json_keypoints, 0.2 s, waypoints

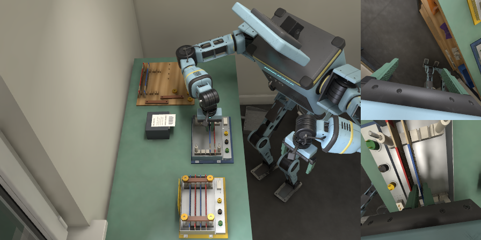R 483 -121 57, 0 0 -100, 74 -67 0, 13. L 429 316 201, -1 0 -100, 0 -100 0, 110. Base. Camera 1243 713 1445, -38 -53 -76, -76 64 -7
{"right": {"points": [483.2, -121.1, 177.3, 471.2, -109.9, 57.3, 495.7, -131.9, 57.3]}, "left": {"points": [430.1, 317.0, 321.2, 429.4, 251.4, 201.5, 429.2, 381.4, 200.9]}, "base": [0.0, 0.0, 0.000]}

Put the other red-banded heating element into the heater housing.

{"right": {"points": [483.4, -124.6, 201.9, 471.5, -113.5, 81.9, 496.0, -135.5, 82.0]}, "left": {"points": [430.2, 317.3, 321.5, 429.5, 251.7, 201.9, 429.4, 381.6, 201.2]}}
